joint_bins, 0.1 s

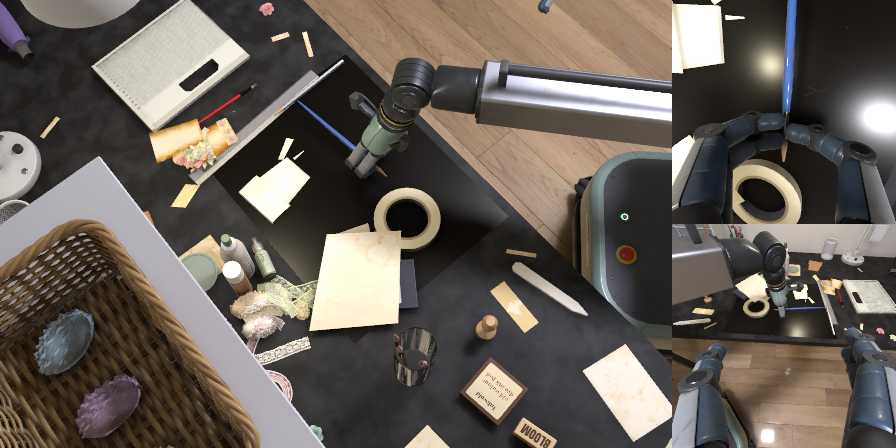R joints 12 104 12 46 -75 25, 596 -116 267, 56 59 -58, 76 -65 7, 126, tips 0 -75 146, 12 74 147, -12 74 147. L joints -7 86 271 -7 -71 59, 803 107 23, 28 8 -96, -60 -76 -24, 1, tips 0 11 130, 12 -8 131, -12 -7 131. Torso joints 545. Camera 727 697 1206, 10 -37 -93, -99 -10 -6

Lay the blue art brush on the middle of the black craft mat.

128 128 128 128 128 128 255 128 128 128 128 128 128 128 128 128 128 128 128 128 128 128 0 128 128 128 128 128 128 128 128 128 128
